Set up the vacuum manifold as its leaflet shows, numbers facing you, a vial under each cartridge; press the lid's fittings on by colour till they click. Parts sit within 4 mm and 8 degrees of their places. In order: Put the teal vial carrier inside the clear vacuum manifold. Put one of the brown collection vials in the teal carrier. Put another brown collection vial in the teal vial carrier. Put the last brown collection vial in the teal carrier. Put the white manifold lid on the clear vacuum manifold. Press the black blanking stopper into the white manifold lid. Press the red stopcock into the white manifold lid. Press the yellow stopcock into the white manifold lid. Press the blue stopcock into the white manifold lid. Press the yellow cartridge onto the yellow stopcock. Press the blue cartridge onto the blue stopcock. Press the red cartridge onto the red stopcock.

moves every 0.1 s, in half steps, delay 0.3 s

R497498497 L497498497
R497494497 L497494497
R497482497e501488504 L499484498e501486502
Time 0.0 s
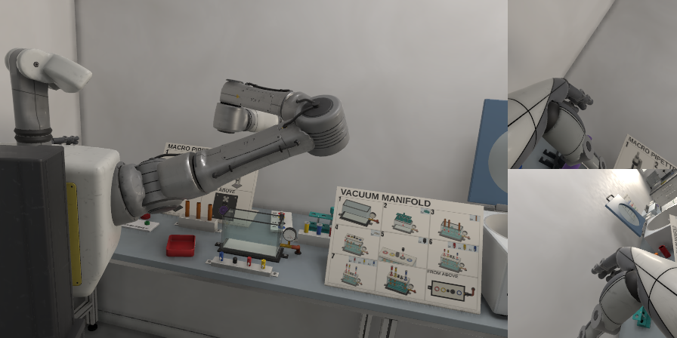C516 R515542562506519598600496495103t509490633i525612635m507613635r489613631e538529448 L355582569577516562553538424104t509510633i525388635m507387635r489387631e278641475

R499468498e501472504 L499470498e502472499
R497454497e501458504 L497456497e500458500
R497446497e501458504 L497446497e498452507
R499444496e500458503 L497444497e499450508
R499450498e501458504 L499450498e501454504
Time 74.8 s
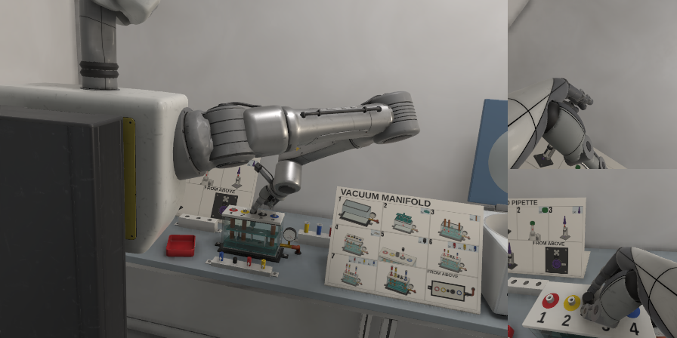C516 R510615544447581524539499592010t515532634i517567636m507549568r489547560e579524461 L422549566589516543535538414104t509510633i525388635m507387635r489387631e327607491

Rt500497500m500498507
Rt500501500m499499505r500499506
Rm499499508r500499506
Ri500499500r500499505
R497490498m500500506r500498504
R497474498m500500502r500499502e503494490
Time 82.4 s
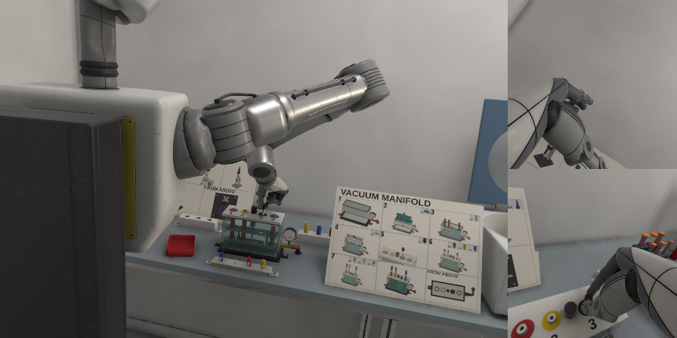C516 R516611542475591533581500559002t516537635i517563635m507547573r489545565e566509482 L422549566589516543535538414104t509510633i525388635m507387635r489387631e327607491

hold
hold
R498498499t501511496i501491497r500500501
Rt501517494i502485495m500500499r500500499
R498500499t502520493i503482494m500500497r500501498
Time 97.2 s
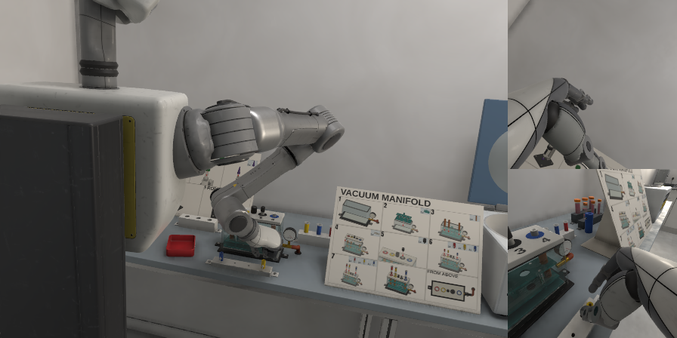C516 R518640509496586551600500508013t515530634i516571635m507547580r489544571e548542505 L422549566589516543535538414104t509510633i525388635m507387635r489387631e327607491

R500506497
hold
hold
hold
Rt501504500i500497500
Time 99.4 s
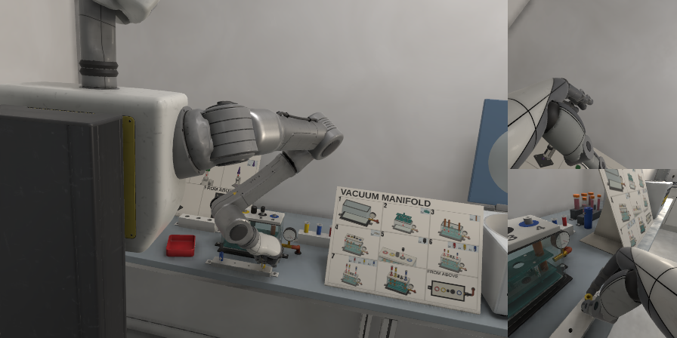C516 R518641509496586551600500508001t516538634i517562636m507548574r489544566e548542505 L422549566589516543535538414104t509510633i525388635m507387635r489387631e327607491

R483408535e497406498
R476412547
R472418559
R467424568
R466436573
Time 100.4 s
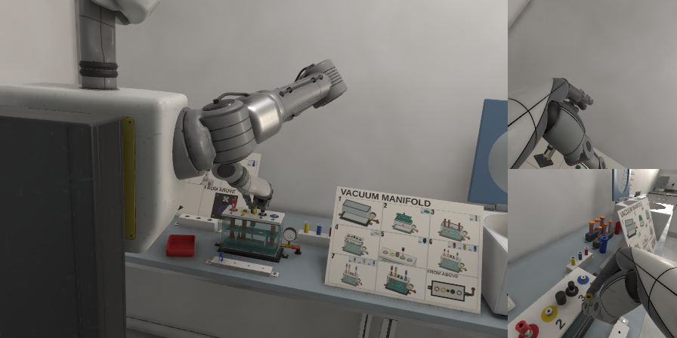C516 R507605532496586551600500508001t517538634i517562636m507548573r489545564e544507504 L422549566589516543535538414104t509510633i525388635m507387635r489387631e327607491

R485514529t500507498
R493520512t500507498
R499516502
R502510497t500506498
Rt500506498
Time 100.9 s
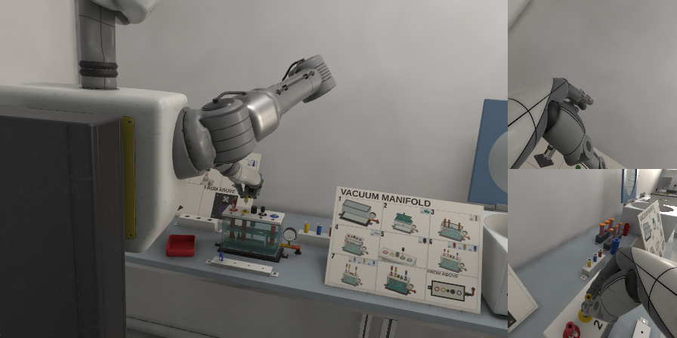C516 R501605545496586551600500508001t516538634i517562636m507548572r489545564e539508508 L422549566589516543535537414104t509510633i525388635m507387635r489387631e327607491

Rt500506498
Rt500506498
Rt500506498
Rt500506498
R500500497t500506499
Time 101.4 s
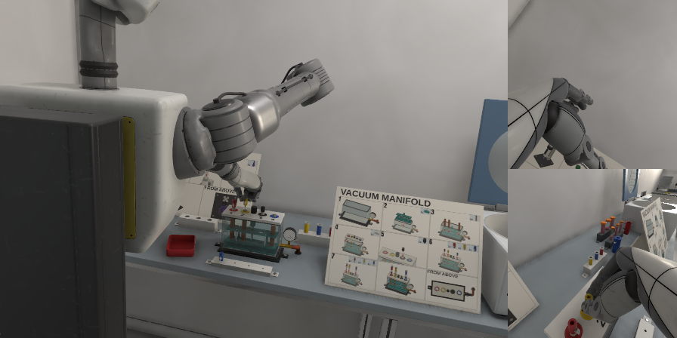C516 R501607545496586551600500508001t516538634i517562636m507548572r489545564e539509508 L422549566589516543535538414104t509510633i525388635m507387635r489387631e327607491

R500502497t500506499
R500504497t500507499
R500506497t500507498
R500508497t500507498
R501510498t500506498
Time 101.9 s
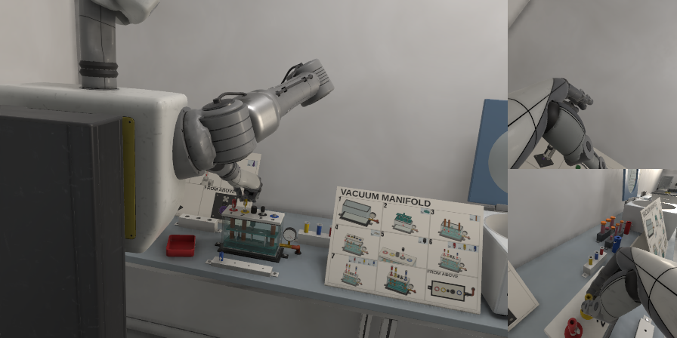C516 R501608545496586551600500508001t516538634i517562636m507548572r489545564e538510509 L422549566589516543535537414104t509510633i525388635m507387635r489387631e327607491

Rt500506498
R500502497t500506498
Rt500507498
Rt500506498
Rt500506498
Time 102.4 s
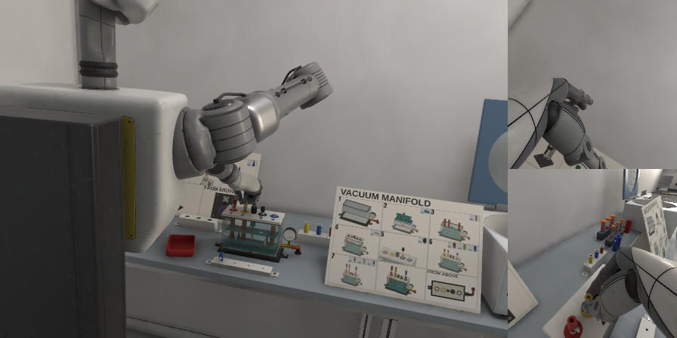C516 R502610545496586551600500508001t516538634i517562636m507548572r489545564e538511509 L422549566589516543535537414104t509510633i525388635m507387635r489387631e327607491

Rt500513496i502487496
Rt502523492i504479491
Rt502529488i505473487m500500498r500501498
R500502497t502528488m500501497
R500504497t502528488i502473487r500501498
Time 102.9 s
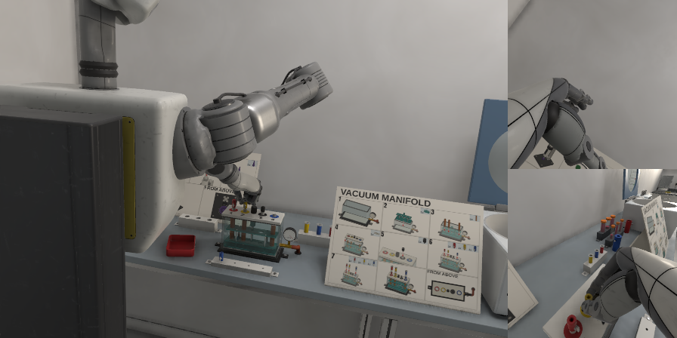C516 R501610545496586551600500508000t517538634i517561636m507548572r489545564e538511509 L422549566589516543535537414104t509510633i525388635m507387635r489387631e327607491

R501506498t503528488m500501498r500501498
R500506500t503528488
R500510497t503528488m500500499
R500512497t502528488
R500514497500500500500t502528488
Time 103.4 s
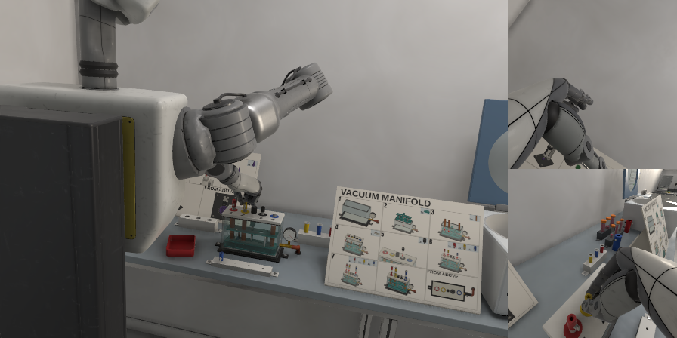C516 R501611545496586551600500508000t517539634i518561635m507549569r489546561e538512510 L422549566589516543535538414104t509510633i525388635m507387635r489387631e327607491

R500516500t502528488
Rt503528488
R501512498t503528488
R501506498t503528488
R500500500t503528488
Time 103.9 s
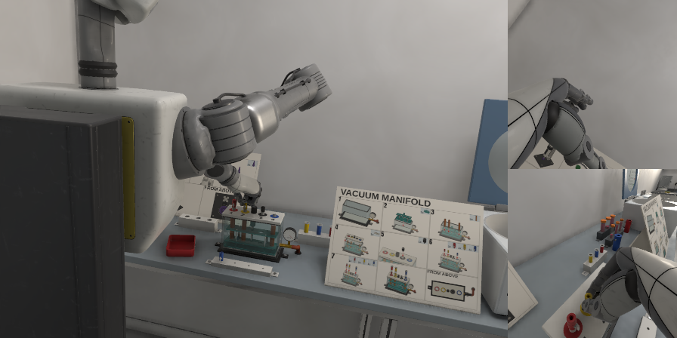C516 R501611545496585552600499508000t517540634i518561635m507549568r489546561e538513510 L421549566589516543535538414104t509510633i525388635m507387635r489387631e327607491

R498494499t503528488
R500492497t503528488
R500492497t503528488
R500492497t503528488
Rt503528488
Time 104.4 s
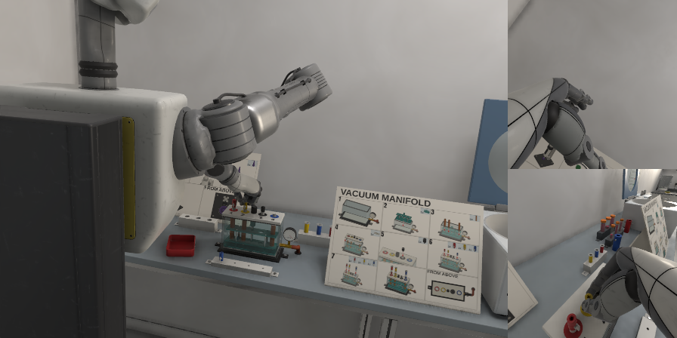C516 R501611545496586552600500508000t517539634i517561635m507549568r489546561e538512510 L422549566589516543535537414104t509510633i525388635m507387635r489387631e327607491

Rt503528488
Rt503528488
Rt503528488
R500500497t501514495i502486494
R500504497t500499500i500499500
Ri500501500
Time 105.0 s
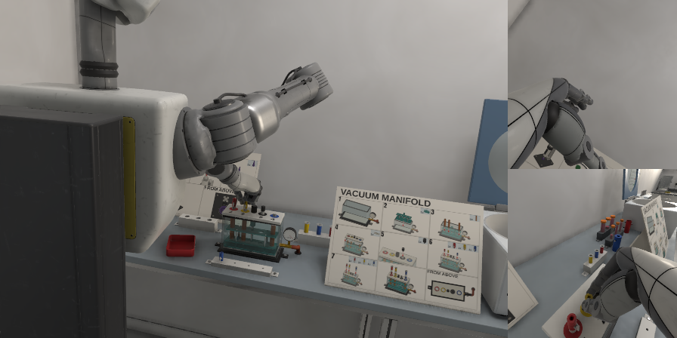C516 R502610545496586552600500508000t517540634i517561635m507549568r489546561e538512509 L422549566589516543535538414104t509510633i525388635m507387635r489387631e327607491

hold
R500500497t500500499i500501500
hold
R500490497t499496500i499505500m500500501r500500501
R500474497t499492500i499509499m500501504r500498505
R494468488m500499507r500499506
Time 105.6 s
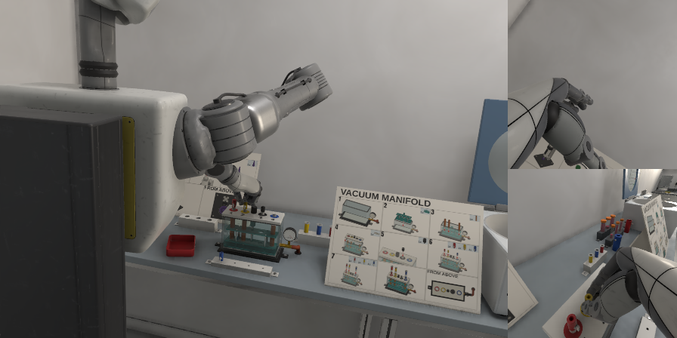C516 R501611545496586552600500508003t516537634i517563636m507549568r489546561e538513510 L422549566589516543535538414104t509510633i525388635m507387635r489387631e327607491

R483476469t499496500i499504500m500499504r500499506
R471500450i500501500m500497505r500499505e472504519
R460532434i500499500m499498504r500498504e457540535
R456558426t500501500i500499500m499500505r500499503e447568545
R458574427m500500502
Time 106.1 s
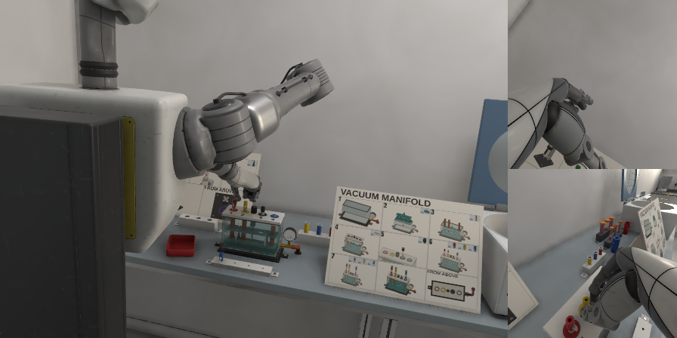C516 R499606541496585552600500508014t515529634i516572635m507548574r489545567e536510510 L422549566589516543535538414104t509510633i525388635m507387635r489387631e327607491

R463578433m500501502r500500501
R467582439m500500502e434590533 Le502500501
R472578448e432574529
R478574460e445566518
R487566475
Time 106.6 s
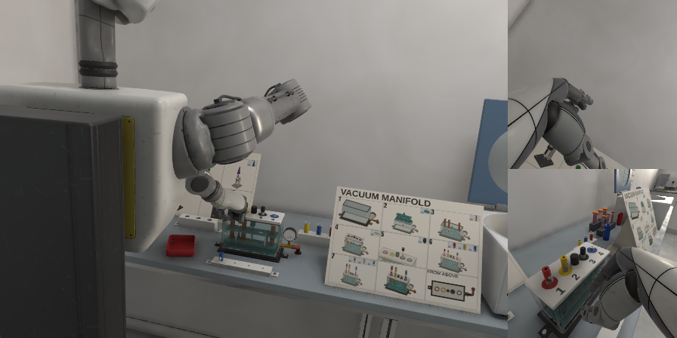C516 R489622524496585552600500508012t515530634i516572635m507547579r489543571e521531520 L422549566589516543535537414104t509510633i525388635m507387635r489387631e327607491

R495556486
R501546493
R500532497
R500522497
hold
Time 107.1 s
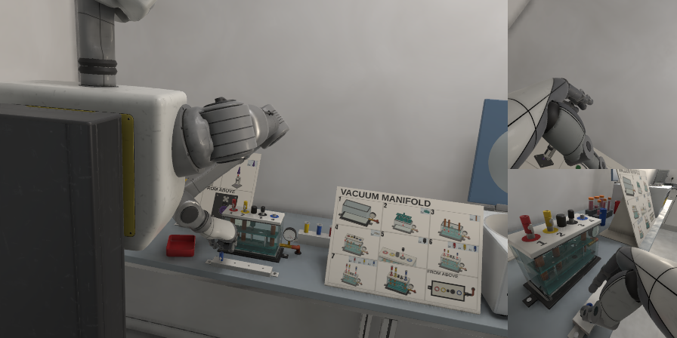C516 R485640517496585552600500508012t515530634i516571635m507546580r489543571e512546522 L421549566589516543535537414104t509510633i525388635m507387635r489387631e327607490

hold
R501500498
R501500498
hold
hold
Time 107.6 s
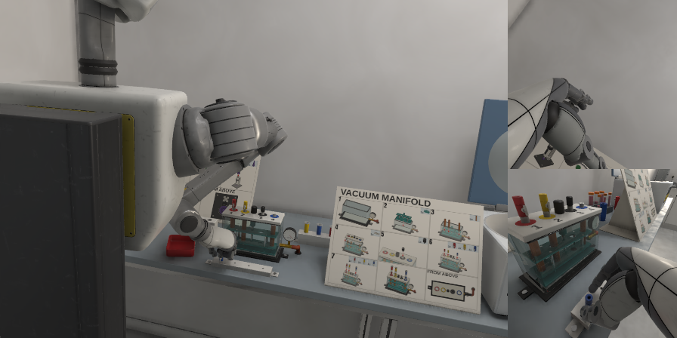C516 R485644517496586552600500508012t515530634i516571635m507546580r489543571e512549522 L421549566589516543535537414104t509510633i525388635m507387635r489387631e327607490

Rt500502500i500497500
Rt500504500i500495500
R502500497i500495500
Rt501504500i501495500
Rt501503500i501495500
Rt501503500i501495500
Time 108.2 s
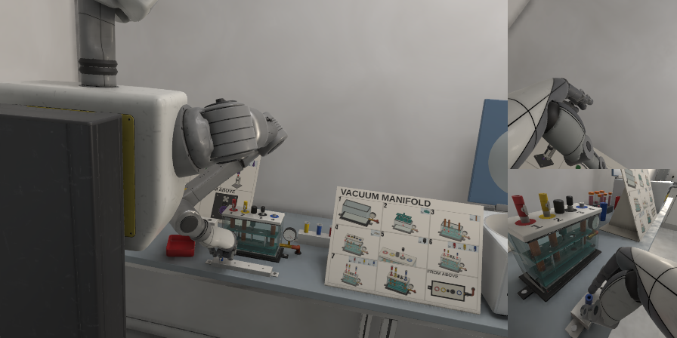C516 R485644517496586552600500508007t516533634i516567636m507546580r489543571e512549522 L421549566589516543535537414104t509510633i525388635m507387635r489387631e327607490

Rt500503500i500495500
Rt500503500i500495500
Rt500502500i500497499
Rt500505498i501494497m500500497r500500497
Rt500505498
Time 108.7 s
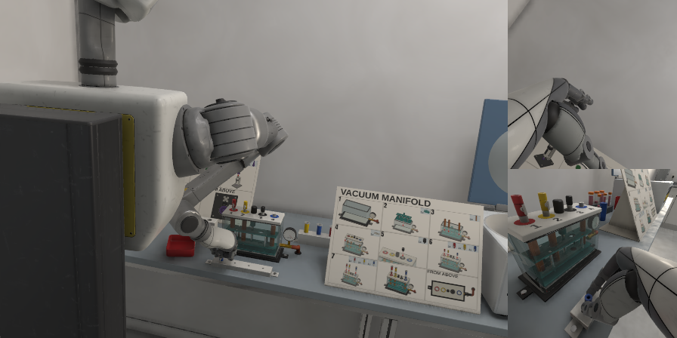C516 R485644517496586552600500508001t516536634i517562636m507547580r489543571e512549522 L422549566589516543535537414104t509510633i525388635m507387635r489387631e327607490

Rt501508498i501493498m500500496r500500497
Rt501508499m500500497r500500497
Rt501507499m500500497r500500497
Rt500506498m500500497
Rt500506498m500500497r500501498
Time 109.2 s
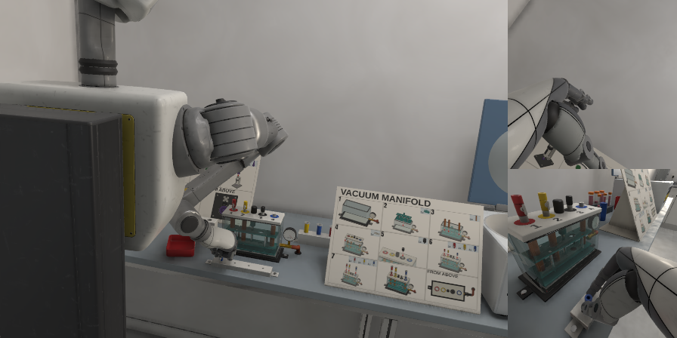C516 R485644517496586552600500508001t516537634i517561636m507547576r489543567e512549522 L422549566589516543535537414104t509510633i525388635m507387635r489387631e327607490

hold
hold
R500490497
R501478498
R511462496
R527448491
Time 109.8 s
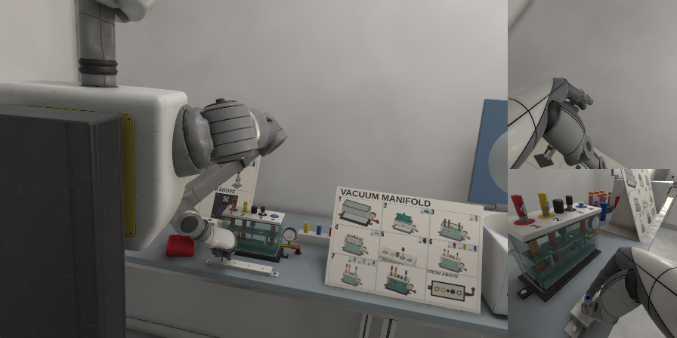C516 R485643517496586552600500508001t516537634i517561636m507547573r489544564e512548522 L422549566589516543535537414104t509510633i525388635m507387635r489387631e327607490

R547438488
R567432489
R579428496
R585428505
R582428518
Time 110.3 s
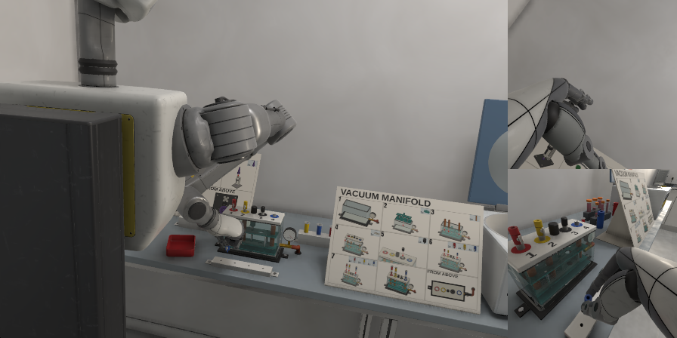C516 R494630515496586552600500508001t516537634i517561636m507547573r489544564e521535520 L421549566589516543535537414104t509510633i525388635m507387635r489387631e327607490

R579430528
R574434542
R565440553e558402426
R556448559t500507498m500501499r500501499
R543458562
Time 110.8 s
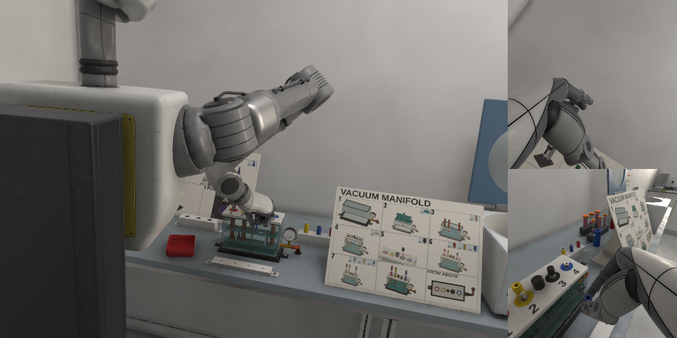C516 R514613521496586552600500508001t516537634i517561636m507547573r489544564e543509506 L422549566589516543535538414104t509510633i525388635m507387635r489387631e327607490

R531474557e536484460
R522490553t500507498e532506475
R516502538500500500500t500507498
R508512519t500507498
R499514504t500507498
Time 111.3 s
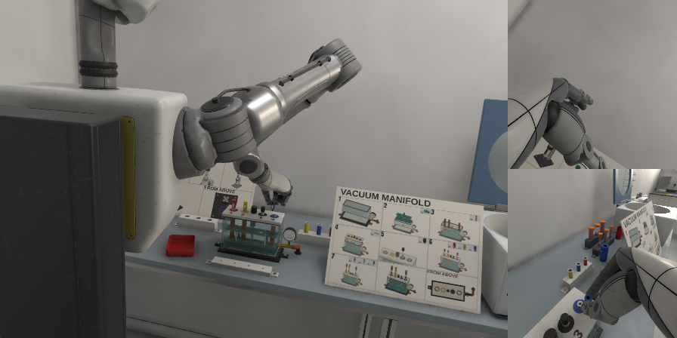C516 R525604536496586551600500508001t516537634i517561636m507548572r489545563e552498493 L422549566589516543535537414104t509510633i525388635m507387635r489387631e327607491

R498510499t500507498
Rt500507498
Rt500507498
Rt500507498
Rt500507498
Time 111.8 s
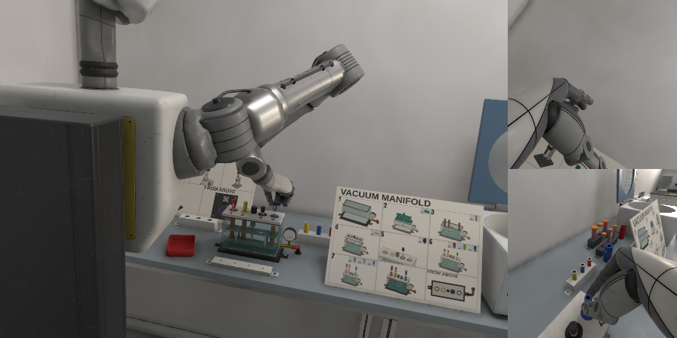C516 R526607539496586551600500508001t516537634i517561636m507548572r489545563e553501494 L422549566589516543535538414104t509510633i525388635m507387635r489387631e327607491

Rt500507498
R498500499t500507498
R500502497t500507498
R500504497t500507498
R500506497t500507498
R500508497t500507498
R498510496t500507498
Rt499507498
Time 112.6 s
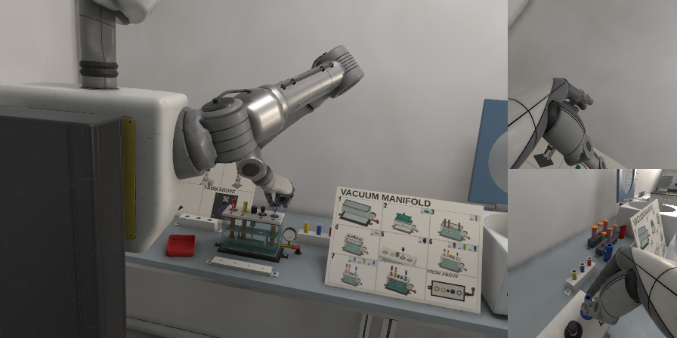C516 R526608539496586551600500508001t516537634i517561636m507548572r489545563e553501494 L422549566589516543535538414104t509510633i525388635m507387635r489387631e327607491

R498502499t499507498
Rt499507498
Rt499507498
Rt499507498
Rt500514496i502487496
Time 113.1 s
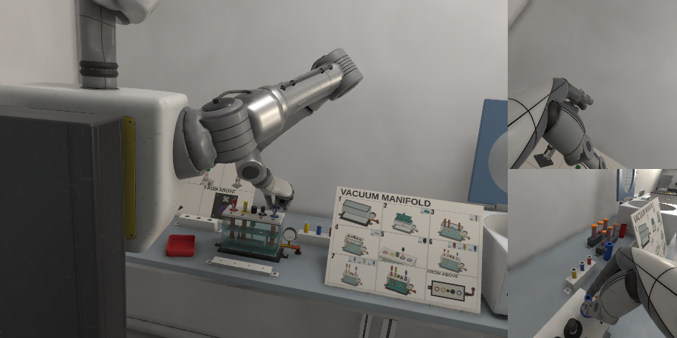C516 R526610539496586551600500508001t516537634i517561636m507548572r489545563e552503495 L422549566589516543535538414104t509510633i525388635m507387635r489387631e327607491

Rt501523491i504478491
R500500497t502529488i505472487m500500498r500500499
R500502497t502529488m500500497r500501498
R500504497t502528488i505472486
R498504499t502528488m500500498r500501498
R498506499t502528488
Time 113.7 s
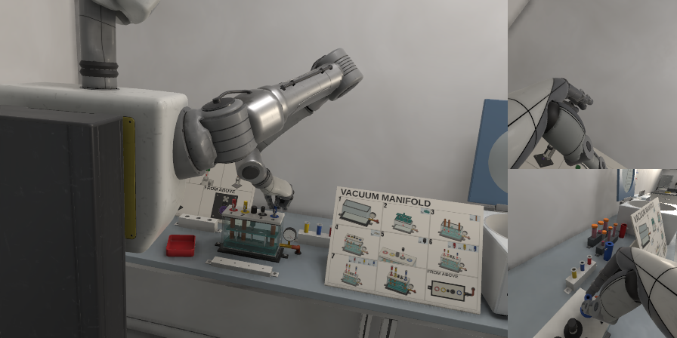C516 R526610539496586551600500508000t517539634i518560636m507548571r489545563e552503495 L422549566589516543535538414104t509510633i525388635m507387635r489387631e327607491

R498510499t502528488
R500512497t502528488
R500514497500500500500t502528488
R498516499t502528488m500501499
R498514499t502528488
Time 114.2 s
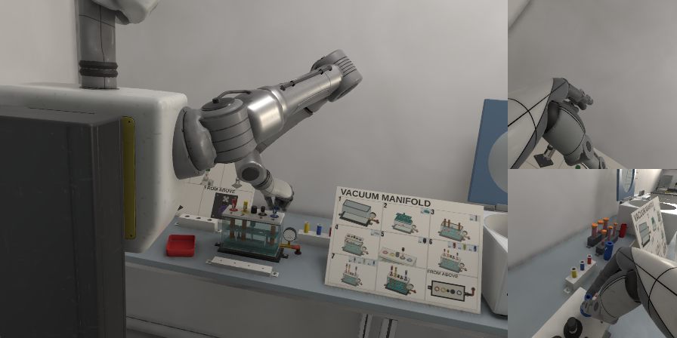C516 R526611539496585552600500508000t517539634i517560636m507548568r489547561e552504496 L422549566589516543535538414104t509510633i525388635m507387635r489387631e327607491

R500512500t503527488
R500506500t503527489i506471486
R498500499t503527489
R498494499t503527489
R498492499t503527488
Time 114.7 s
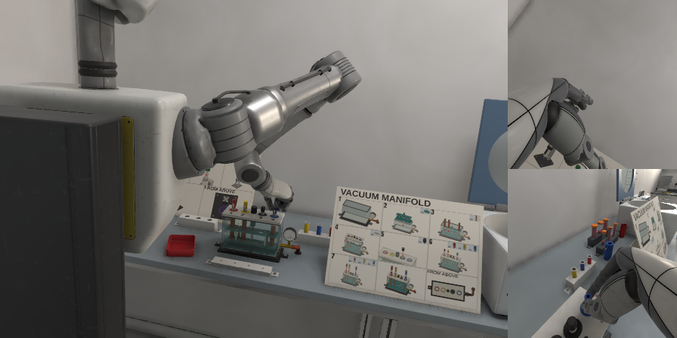C516 R526611539496585552600499508000t517539634i517560636m507549568r489547561e552504496 L422549566589516543535538414104t509510633i525388635m507387635r489387631e327607491

R500492497t503528488
R500492497t503528488
Rt503528488
Rt503528488
Rt503528488
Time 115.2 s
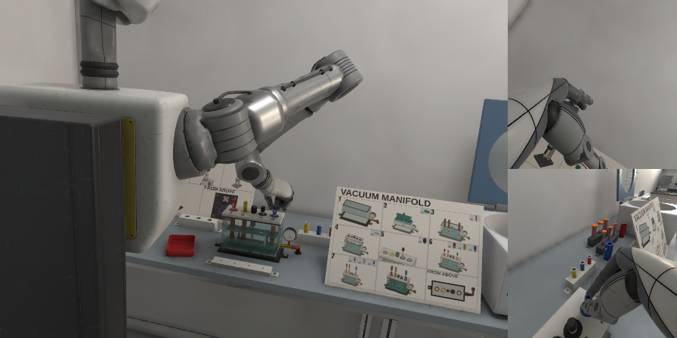C516 R526610539496586552600500508000t517538634i517560636m507549568r489547561e553503495 L422549566589516543535537414104t509510633i525388635m507387635r489387631e327607491

Rt503528488
R498500499t501515495i502485494
R498504499t500501500i500499500
R500504497t500499500i500501500
R500502497
Rt500500499i500500499
Rt500499500i500501500
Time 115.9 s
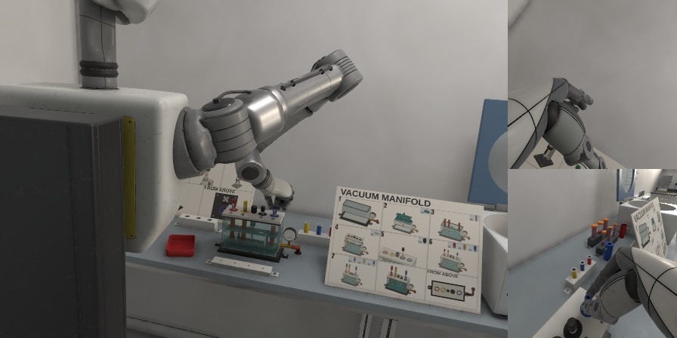C516 R526611539496586552600500508002t516537634i517561636m507549568r489547561e552504495 L422549566589516543535538414104t509510633i525388635m507387635r489387631e327607491

R500490497t499496500i499505500m500500501r500500501
R500474497t499492500i499510500m500501504r500498505
R509462507498494499500t498490500i499512499m500499505r500497507
R528462522493486499500t499494500i499508500m500498508r500497507e531472450
R552482540488478499500t500498500m500499505r500499505e547488440
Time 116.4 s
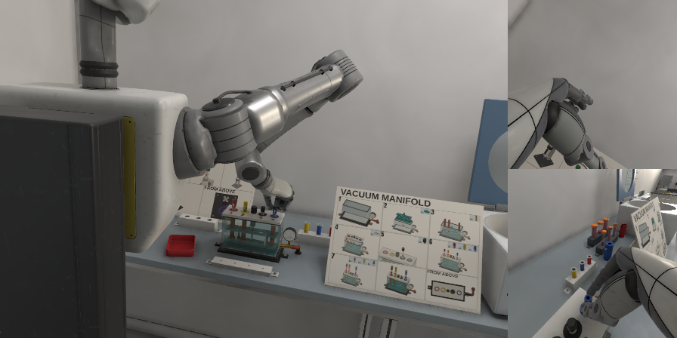C516 R526609539496586552600500508009t516532634i517566636m507549569r489546562e553502494 L422549566589516543535537414104t509510633i525388635m507387635r489387631e327607491

R573512556487470497500m500501504r500500504e553514442
R583536567487466497500i500499500m500500502e542532459
R584550568485466496500m499500502e531538476
R579556564486466495500e523544490
R571560558488466493500m500500502e512548507
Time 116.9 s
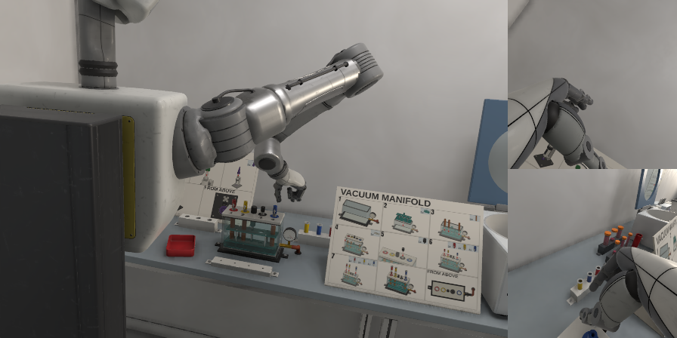C516 R539608550488590541596500528018t515527634i516575636m507548577r489543571e563502482 L422549566589516543535538414104t509510633i525388635m507387635r489387631e327607491

R562562551488468493500
R551562542489470494500e498550526
R534562529494476495500m500499501e500552520
R517558511498486496500e498550519
R503550502500494497500
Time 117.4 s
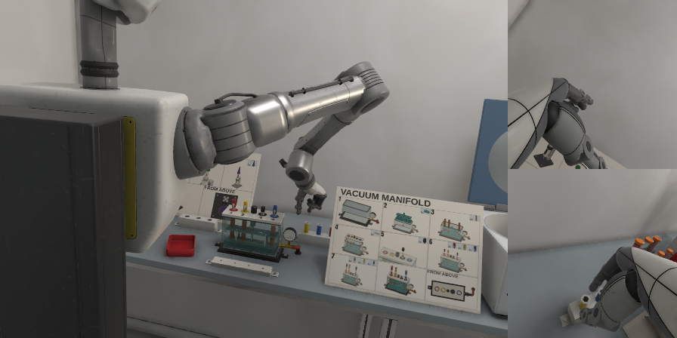C516 R556624565483595525584501554018t515527634i516574636m507548579r489544571e565512484 L422549566589516543535538414104t509510633i525388635m507387635r489387631e327607491

R498538499
R497524498
hold
R500502497
hold
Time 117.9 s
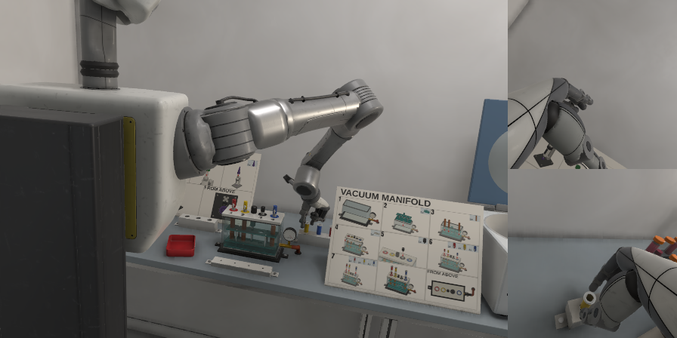C516 R558636566483596522580500560017t515527634i516574636m507547580r489544571e565521487 L422549566589516543535538414104t509510633i525388635m507387635r489387631e327607491

hold
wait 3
R496496499
hold
hold
hold
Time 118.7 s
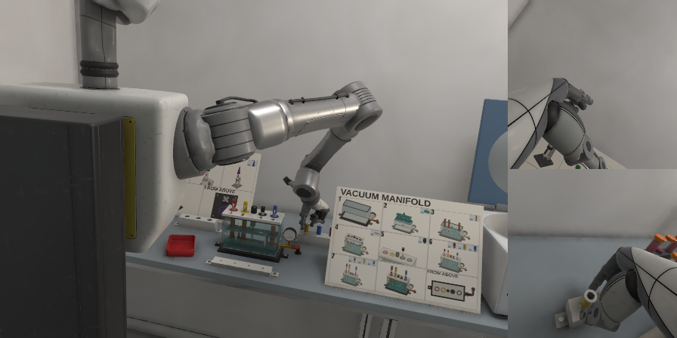C516 R559636566483596523580500560017t515527634i516574636m507547580r489544571e565522487 L422549566589516543535538414104t509510633i525388635m507387635r489387631e327607491

R500498497t500503500i500495500
Rt501505500i500494500
R499498494i501494500
R498498496t501504500i501494500
Rt501503500i501494500
R498498499t500503500i500494500
